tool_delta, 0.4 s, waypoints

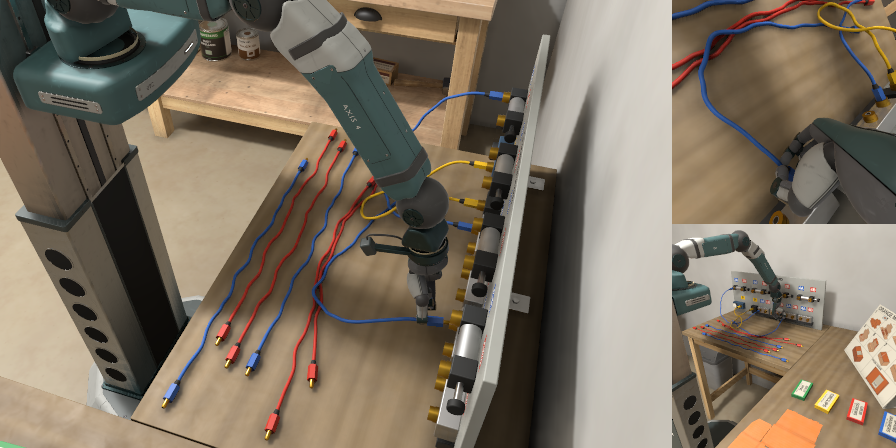R 146 815 575, 4 74 -67, 23 64 73, 0, tips 17 38 106, 19 54 109, 6 46 62. Base. Camera 874, 0 71 71, 100 0 0

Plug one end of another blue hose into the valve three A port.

R492501496500500500501t504524482i505478481m500500500 B500500500
